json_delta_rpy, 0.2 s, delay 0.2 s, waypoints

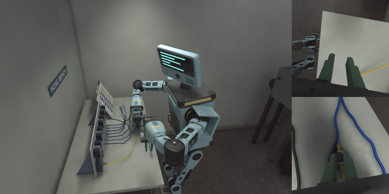R 324 -277 16, -12 -48 -87, -97 25 -1, 14. L 314 209 212, 1 10 -99, 100 -9 0, 25. Base. Camera 480 1045 1085, -15 -86 -49, -99 16 1

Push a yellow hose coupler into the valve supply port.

{"right": {"position": {"x": 9.5, "y": 1.2, "z": 35.8}, "rotation": {"roll": 0.2, "pitch": -0.2, "yaw": 4.8}, "grip": 0.00}, "left": {"position": {"x": -0.1, "y": -0.1, "z": 0.1}}, "base": {"forward": 0.3, "left": -0.1, "turn_left": 0.0}}
